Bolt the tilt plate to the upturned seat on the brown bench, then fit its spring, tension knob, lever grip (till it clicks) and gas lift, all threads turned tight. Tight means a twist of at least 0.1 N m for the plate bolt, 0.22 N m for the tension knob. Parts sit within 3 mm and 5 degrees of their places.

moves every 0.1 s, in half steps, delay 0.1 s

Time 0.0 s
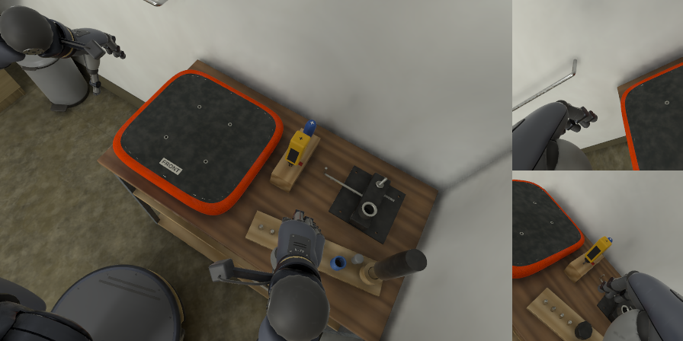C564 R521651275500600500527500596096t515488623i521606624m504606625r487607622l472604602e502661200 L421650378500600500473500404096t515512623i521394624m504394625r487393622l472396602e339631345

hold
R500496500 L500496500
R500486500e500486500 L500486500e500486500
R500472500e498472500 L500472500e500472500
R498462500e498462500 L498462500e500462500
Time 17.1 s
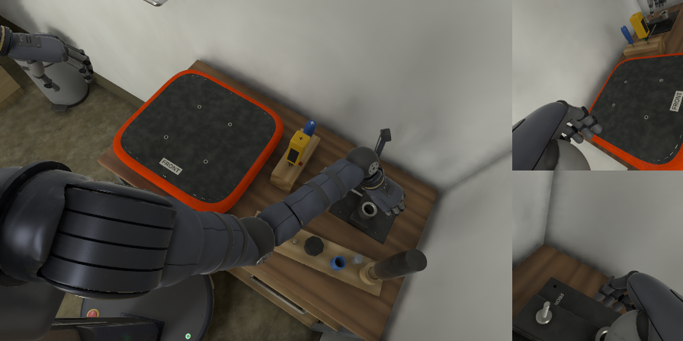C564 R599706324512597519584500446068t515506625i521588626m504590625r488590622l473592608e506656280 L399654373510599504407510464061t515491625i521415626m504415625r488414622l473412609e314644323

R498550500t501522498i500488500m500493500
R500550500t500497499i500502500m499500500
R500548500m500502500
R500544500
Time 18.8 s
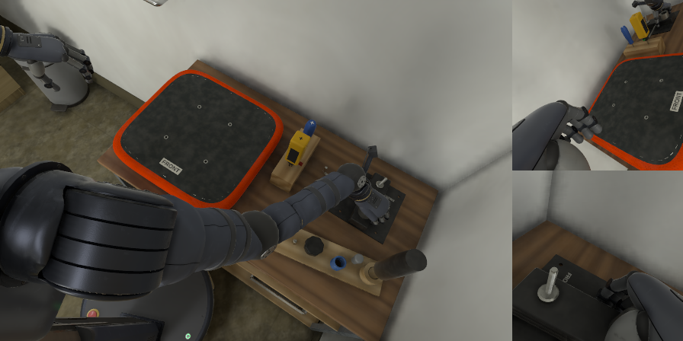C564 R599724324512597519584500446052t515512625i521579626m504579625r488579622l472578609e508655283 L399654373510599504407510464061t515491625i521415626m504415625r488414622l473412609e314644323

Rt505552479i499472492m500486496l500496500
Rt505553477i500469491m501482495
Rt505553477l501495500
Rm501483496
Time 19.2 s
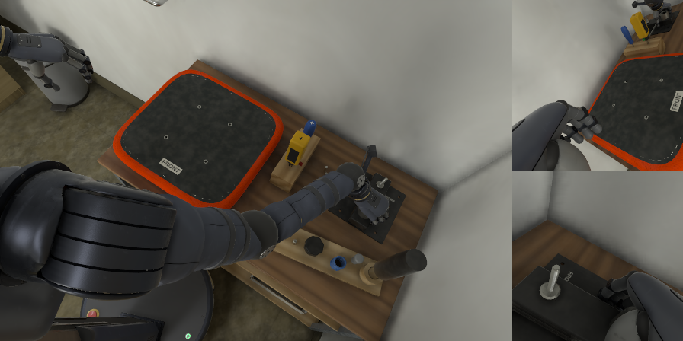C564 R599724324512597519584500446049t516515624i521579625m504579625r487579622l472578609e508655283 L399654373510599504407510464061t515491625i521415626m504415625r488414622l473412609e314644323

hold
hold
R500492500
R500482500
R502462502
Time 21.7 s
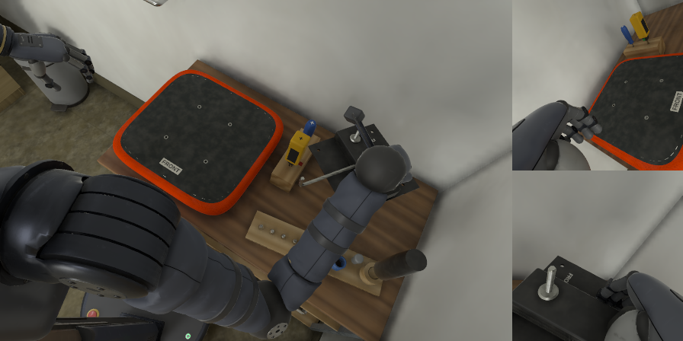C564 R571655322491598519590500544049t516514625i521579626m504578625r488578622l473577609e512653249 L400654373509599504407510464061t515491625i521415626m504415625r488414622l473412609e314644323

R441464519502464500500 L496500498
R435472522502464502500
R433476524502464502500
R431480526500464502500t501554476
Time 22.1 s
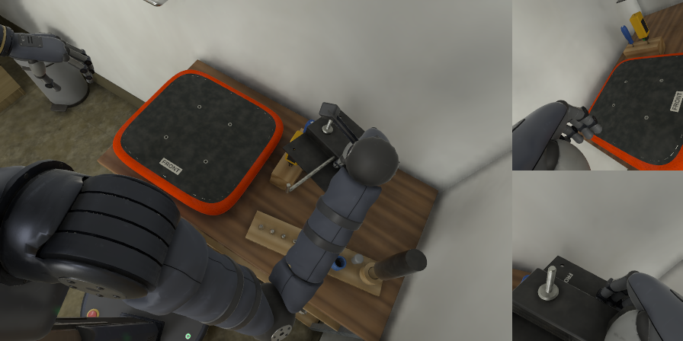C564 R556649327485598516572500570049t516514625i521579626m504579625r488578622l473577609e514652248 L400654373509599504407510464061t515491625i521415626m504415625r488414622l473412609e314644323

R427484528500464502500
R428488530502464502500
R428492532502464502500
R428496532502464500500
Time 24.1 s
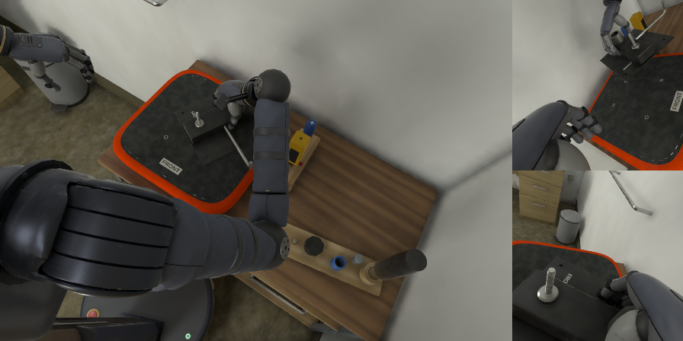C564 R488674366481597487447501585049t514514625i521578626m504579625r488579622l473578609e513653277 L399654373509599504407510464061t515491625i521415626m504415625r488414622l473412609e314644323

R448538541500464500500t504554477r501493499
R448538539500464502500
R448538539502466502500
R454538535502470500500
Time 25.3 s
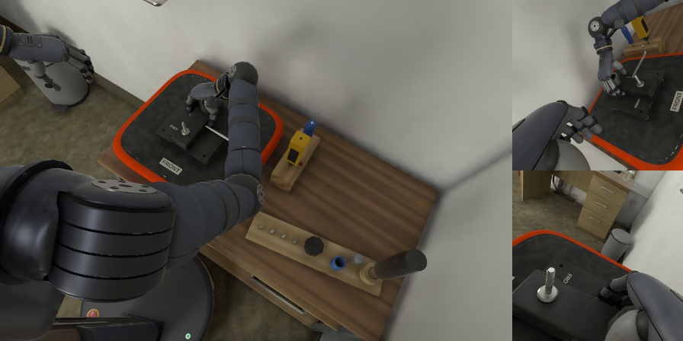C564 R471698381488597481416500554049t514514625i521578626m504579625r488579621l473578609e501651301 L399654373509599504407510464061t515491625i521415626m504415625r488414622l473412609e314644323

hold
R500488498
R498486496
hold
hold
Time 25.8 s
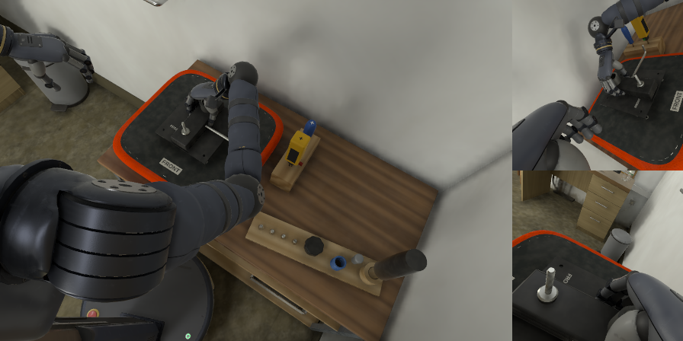C564 R471697381488597481416500554049t514514625i521578626m504579625r488579621l473578609e501651301 L399654373509599504407510464061t515491625i521415626m504415625r488414622l473412609e314644323

R500490500
hold
R500498500498500500500
R500510500496500500500
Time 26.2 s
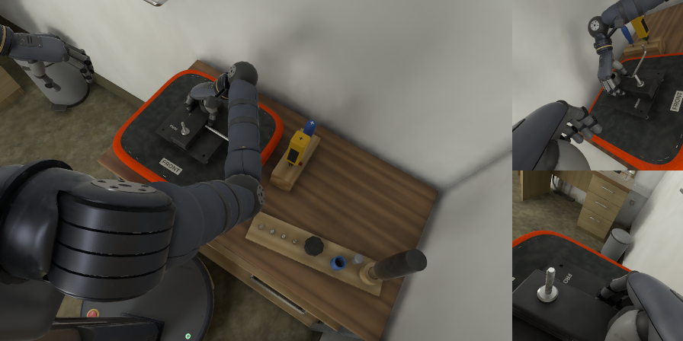C564 R471697381488597481416500554049t514514625i521578626m504579625r488579621l473578609e501651301 L399654373509599504407510464061t515491625i521415626m504415625r488414622l473412609e314644323

R500520500494498502500
R500522502494498502500
R498520502494498502500
R500514502496498502500
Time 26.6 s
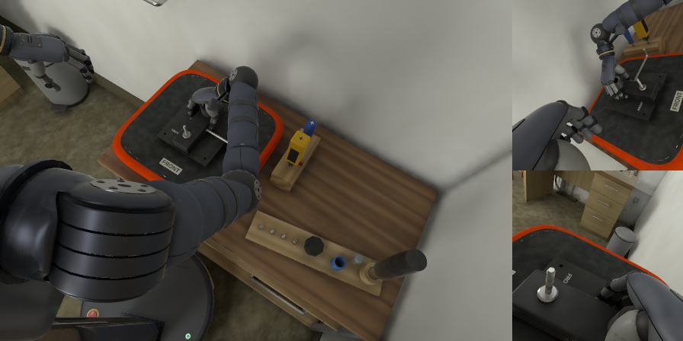C564 R471704381487597477415501553049t514514625i521578626m504579625r488579621l473578609e499651303 L399654373509599504407510464061t515491625i521415626m504415625r488414622l473412609e314644323

R500508500t505554476r500493499l499495500
R500504498
R500500498
R500496498498500500500
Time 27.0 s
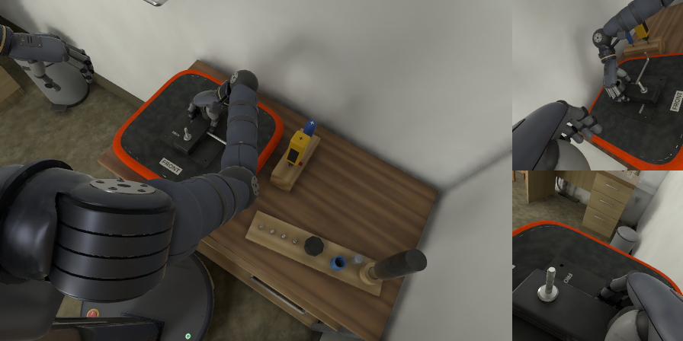C564 R471707381486596477415500553049t515514625i521578626m504579625r488578621l472577609e498650305 L399654373510599504407510464061t515491625i521415626m504415625r488414622l473412609e314644323

hold
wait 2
R500496498498498500500
hold
hold
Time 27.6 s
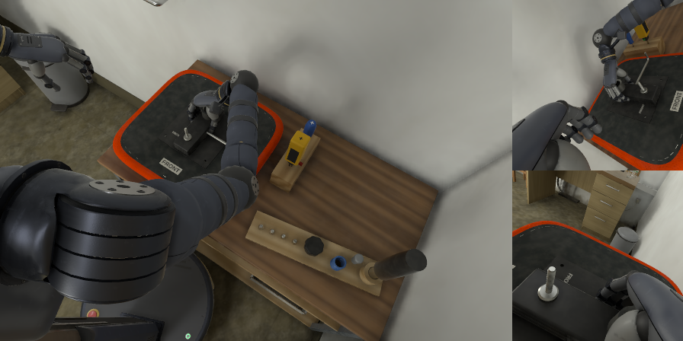C564 R471707381486596476415500552049t515514625i521578626m504579625r488578621l472577609e498650305 L399654373510599504407510464061t515491625i521415626m504415625r488414622l473412609e314644323

R500496498498498500500l500495500
hold
R500496500498498498500
hold
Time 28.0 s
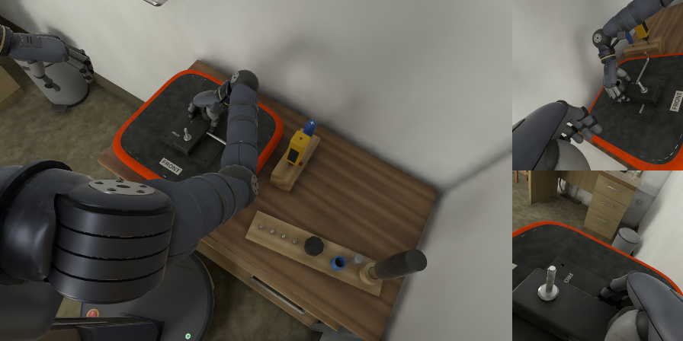C564 R471707381486596476414500551049t516514625i521578626m504578625r488578621l472577609e498650305 L399654373510599504407510464061t515491625i521415626m504415625r488414622l473412609e314644323

hold
R500502498t500530493i499484497m500491498r500497500l500498500
Rt499500500i500499500m500499500r500499500l500501500
R500502498t500499500i500502500m500502500r500502500l500502500
Rt500498500i501503500m500503500r500503500l500503500
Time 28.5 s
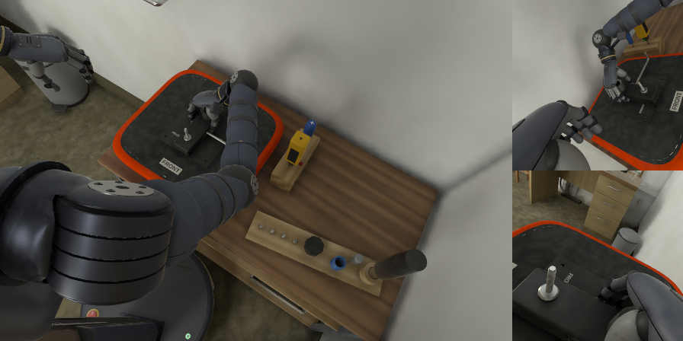C564 R471707381487596476414500551052t516512625i521579626m504579625r488578621l473577609e498650305 L399654373510599504407510464061t515491625i521415626m504415625r488414622l473412609e314644323

Rt500498499i500504500m500504500r500505500l500504500
Rt500492499i500507500m500508500r500509500l500508500
Rt500494499i500507500m500511500r500512501l500507500
Rt499498500i500503500m500510500r500512501
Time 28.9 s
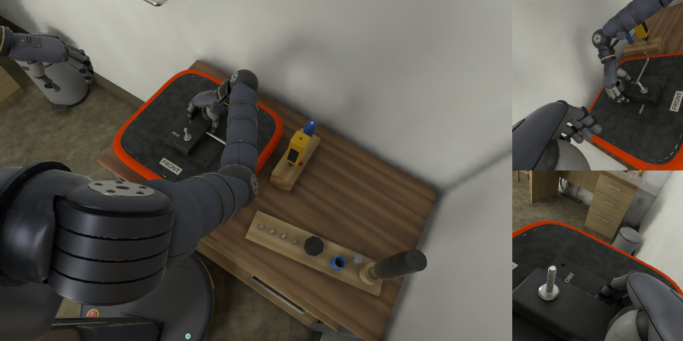C564 R471707381487596476414501551066t516506624i521587626m504586625r488586621l473586609e498650306 L399654373510599504407510464061t515491625i521415626m504415625r488414622l473412609e314644323

R500490500t499496501i500505500m500514500r500516500l500506499
R500468500t499497501i500503500m500505500r499515499
R500444500t500498500i500502500m500499500r500503499
R500426500m500493500r500493500l500501500
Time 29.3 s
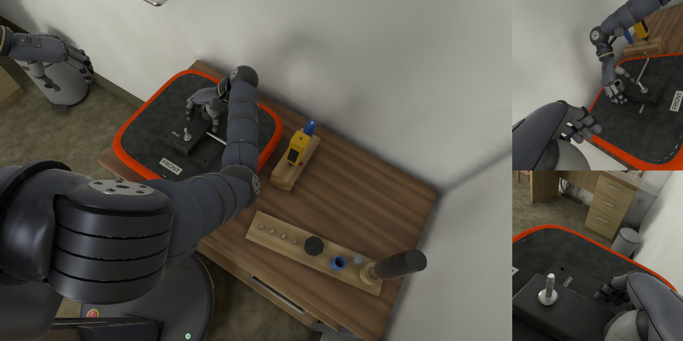C564 R471703381487596475414501551076t515502625i521591626m504597625r488601621l473591608e499650305 L399654373510599504407510464061t515491625i521415626m504415625r488414622l473412609e314644323

R500428500r500490501
R500442500
R500464500l500501500
R500484500
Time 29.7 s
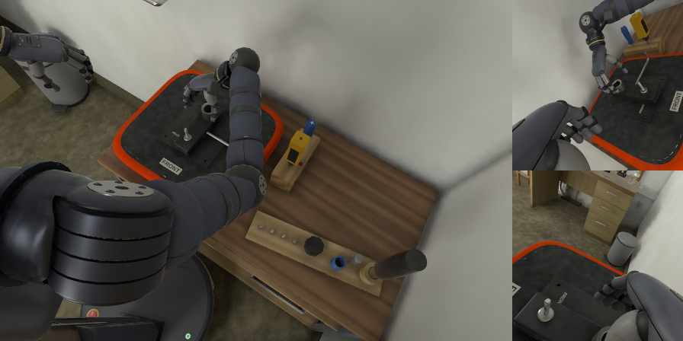C564 R471689381487596476414501551072t515503624i521590626m504590625r488592622l473592608e502648305 L399654373510599504407510464061t515491625i521415626m504415625r488414622l473412609e314644323

hold
Rl500499500
hold
hold
hold
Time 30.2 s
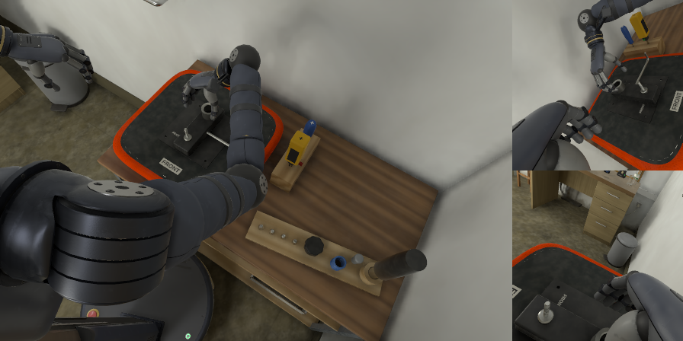C564 R471688381487596475414501551072t515503624i521590626m504590625r488591622l473592608e502648305 L399654373510599504407510464061t515491625i521415626m504415625r488414622l473412609e314644323

R500502502
hold
R500502500
hold
hold
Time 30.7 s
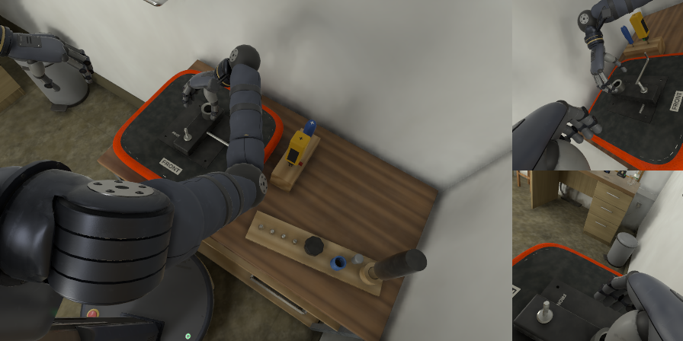C564 R471688381487596475414501551072t515503624i521590626m504590625r488591622l473592608e502648305 L399654373510599504407510464061t515491625i521415626m504415625r488414622l473412609e314644323

Rl500497501
Rt500498500i499502500m500494499r500498500
Rt500494500i497507500m500478491r500482496l501492502
Rt500488500i495512499m501458470r501459480l504469499
Rt500487499i495512498m502461455r502453456l507450478
Ri497508498r502469451l505457455
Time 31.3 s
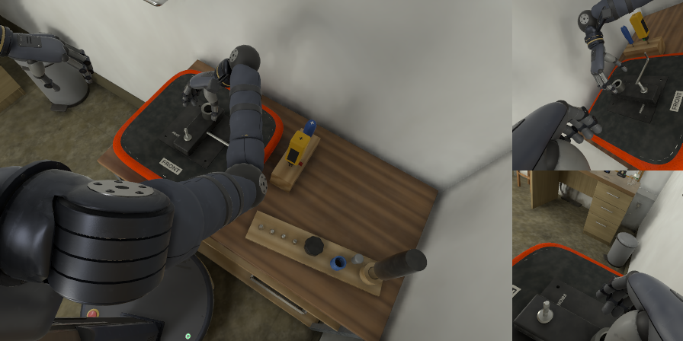C564 R471688381487596475414501551070t515497624i518598626m504566615r488571617l474580610e502648305 L399654373510599504407510464061t515491625i521415626m504415625r488414622l473412609e314644323

Rt500496499r501489469l502480457
Rm501498493l499500474
Rm500500495r500500498l500502493
Rr501500498l501500498
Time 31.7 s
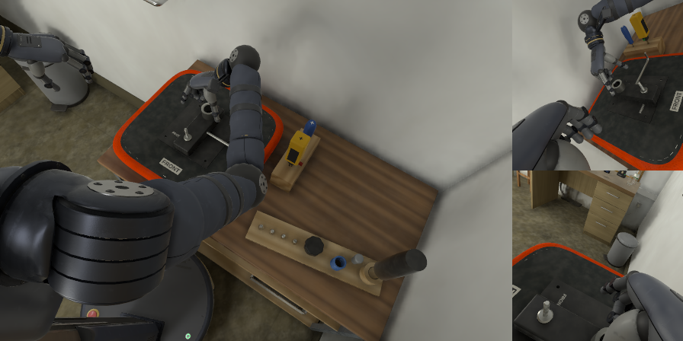C564 R471688381487596475414501551071t515488623i515606624m506543577r490540570l478539563e502648305 L399654373510599504407510464061t515491625i521415626m504415625r488414622l473412609e314644323

Rl501500498
Rr500500498
Rr500500498l500500498
Ri500498501r500500498l500500498
R509500483502494500500t500508502i499485502
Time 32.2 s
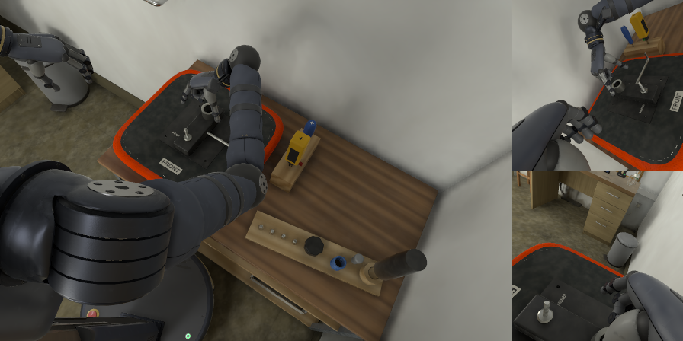C564 R471688381487596475414501551071t515488623i515606624m506544574r490540567l479539561e502648305 L399654373510599504407510464061t515491625i521415626m504415625r488414622l473412609e314644323

R524500459504484500500t500511501i499483501
R540500434506474500500t500511501
R550498417508468500500t500511500i500490500
R553498411508464498500t500510499i501487500e541506436
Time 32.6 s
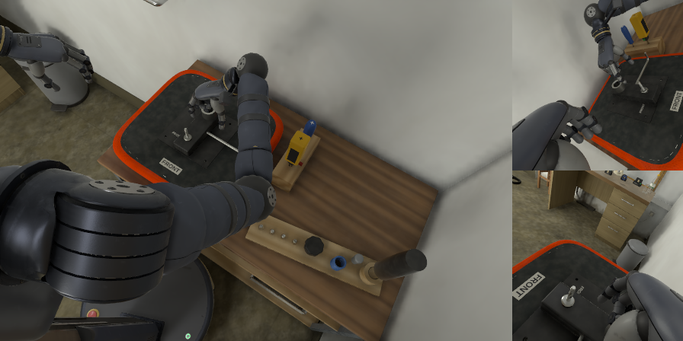C564 R477688370491597478407500538051t515499625i515588625m506544574r490540567l479539559e507649299 L399654373510599504407510464061t515491625i521415626m504415625r488414622l473412609e314644323

R553500409508464498500t500511500i500487501
R553504409508464500500t500511500i500488500
R553506411508464500500t500512500i500488500
R553512413508464500500t500510500i500493500
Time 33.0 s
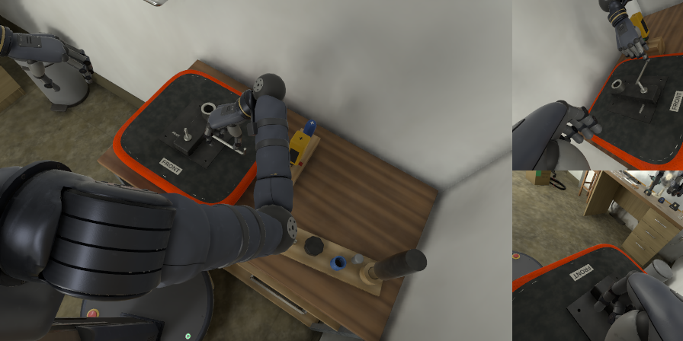C564 R489689351498599483401500511031t515512624i515574626m506543574r490540567l479539559e516649284 L399654373510599504407510464061t515491625i521415626m504415625r488414622l473412609e314644323

R551518413508464502500t500509500i500494500e548470433
R549526415508464502500t500510500i500495500e551462435
R550534417508466502500t500504500i500497499
R548542419506466502500t501513497i502483495m500500499r500501498l500500499
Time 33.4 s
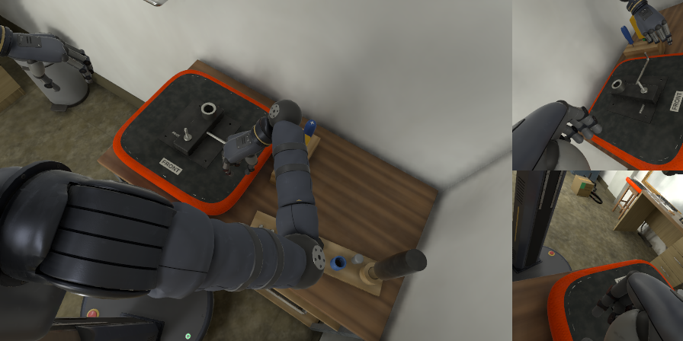C564 R501693332501600490401500484015t515524625i515566626m506543574r490540567l479539559e526643269 L399654373510599504407510464061t515491625i521415626m504415625r488414622l473412609e314644323

R548550423506464504500t500503500i500499500m501500500r500501500l500500501
R546556425508464504500t501510498i501491498m500500499r500500499l500500499
R546558425508464504500t502522492i503481492m500500497r500500497l500501498
R540550434506468502500t500503500i500499500m500500501r499500500l501500500
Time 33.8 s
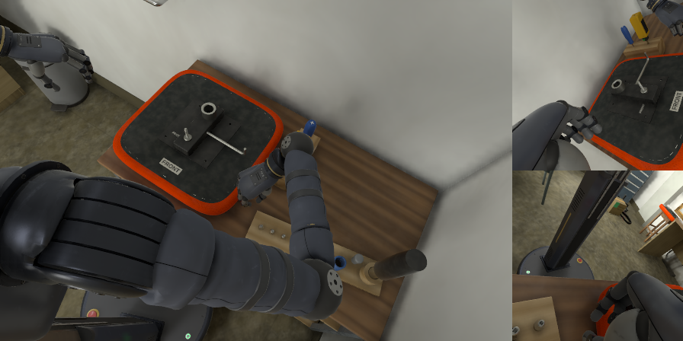C564 R512706313500600497411499455000t516537622i518552622m506543573r490540565l478539558e532637255 L399654373510599504407510464061t515491625i521415626m504415625r488414622l473412609e314644323

R531538448506476502500t499493502i498512503r500500501l500500501
R518524469504484502500r500500502
R509510487i498508502l500500501
hold
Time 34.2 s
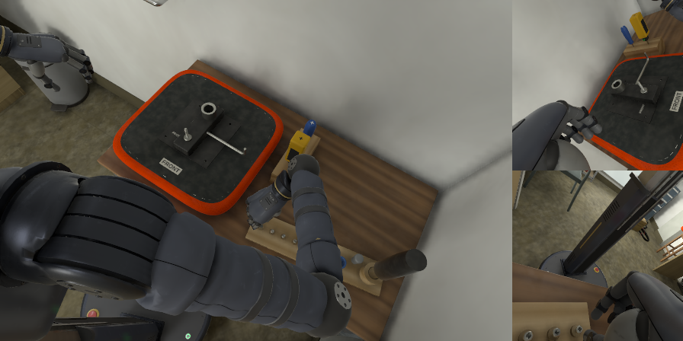C564 R517712305499600500417499444006t515532624i516563625m506543574r490540566l478539559e533635251 L399654373510599504407510464061t515491625i521415626m504415625r488414622l473412609e314644323

Rt500499501
R498500500
R496514500
R494536500500500498500
R496544502
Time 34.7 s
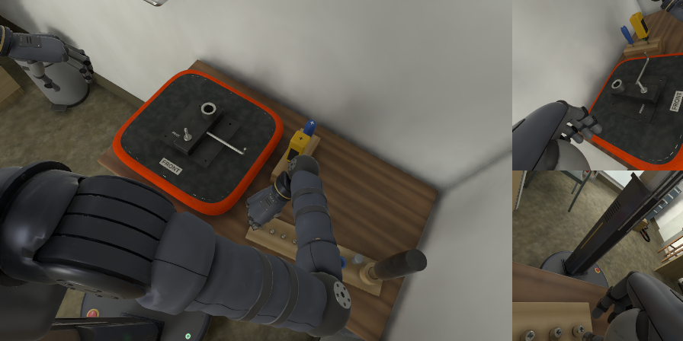C564 R517713305499600500417499444008t515530625i515564626m506543575r490540566l479539560e532635251 L399654373510599504407510464061t515491625i521415626m504415625r488414622l473412609e314644323

R498536502
R500522500
hold
hold
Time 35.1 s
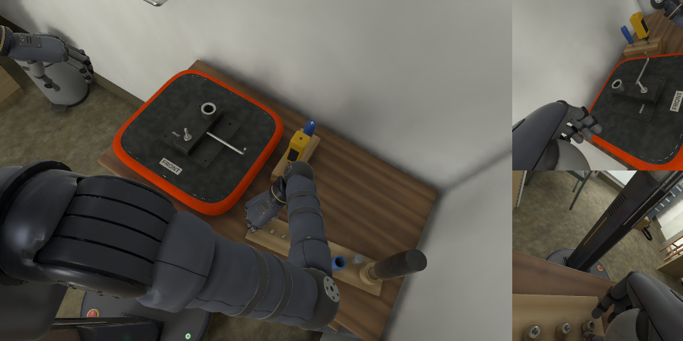C564 R516721306500600500417500444008t515530625i515564626m506543575r490540566l479539560e529639253 L399654373510599504407510464061t515491625i521415626m504415625r488414622l473412609e314644323

hold
R500500500500502500500
Rt500505500i500495500
Rt500506500i501494500
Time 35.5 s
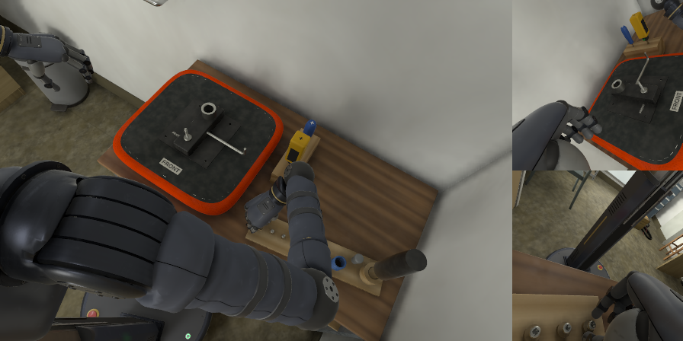C564 R516721306500600500417500445007t515531625i515563626m506543575r490540566l479539560e529639253 L399654373510599504407510464061t515491625i521415626m504415625r488414622l473412609e314644323

Rt500506500i501494500
Rt500506500i501493500
Rt500502499i500497499
Rt500503499i500497499m500500499r500500499l500500499
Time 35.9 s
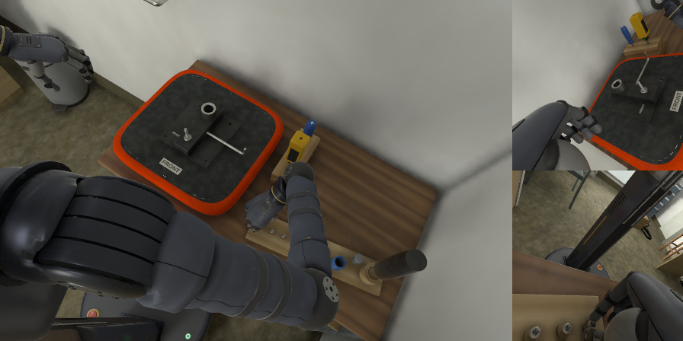C564 R516721306500600500417500445000t515535625i516558627m506543575r490540566l479539560e529639253 L399654373510599504407510464061t515491625i521415626m504415625r488414622l473412609e314644323

Rm500500498r500500498l500500498
Rt500503499m500500497
hold
hold
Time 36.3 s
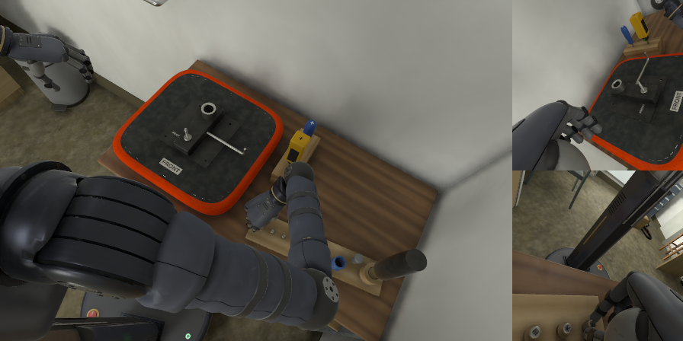C564 R516721306500600500417500445000t515535625i516558626m506544572r490540564l478539558e529639253 L399654373510599504407510464061t515491625i521415626m504415625r488414622l473412609e314644323

R498472500
R490444503
R463436514
R433440524
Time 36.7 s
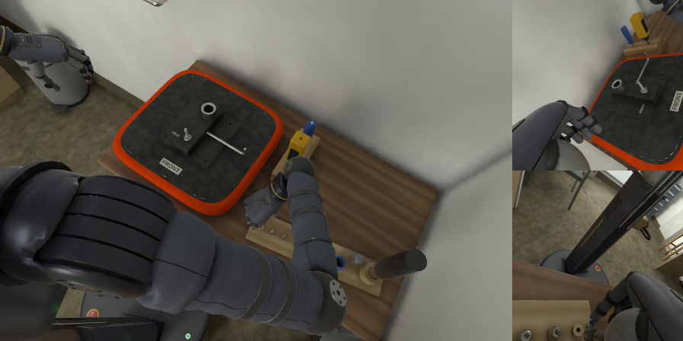C564 R515713306500600500417500445000t515536625i516558626m506543572r490540564l478539558e531636252 L399654373510599504407510464061t515491625i521415626m504415625r488414622l473412609e314644323

R420442530
R414444533
R414448537
R414452539
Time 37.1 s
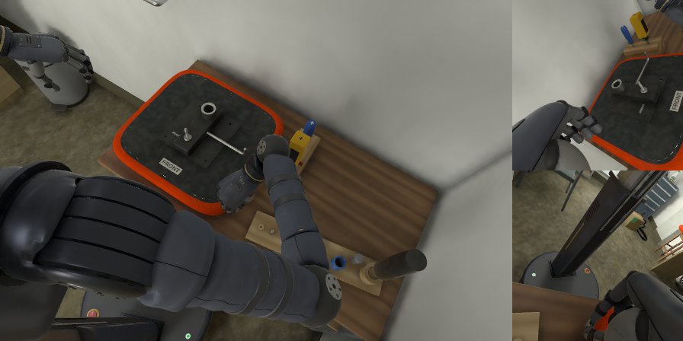C564 R497701313500600500417500445000t515536624i516558626m506543572r490540564l478539558e531638254 L399654373510599504407510464061t515491625i521415626m504415625r488414622l473412609e314644323

R414458543
R413464551e474528566
R413472557e468526576
R415480561e466520582
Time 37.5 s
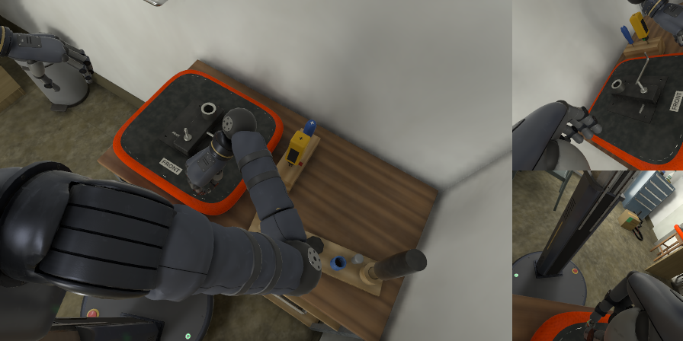C564 R478692323500600500417500445000t515536624i516558626m506543572r490540564l478539558e525645266 L399654373509599504407510464061t515491625i521415626m504415625r488414622l473412609e314644323

R417488565e465514586
R420492569
R422496570
R426502574
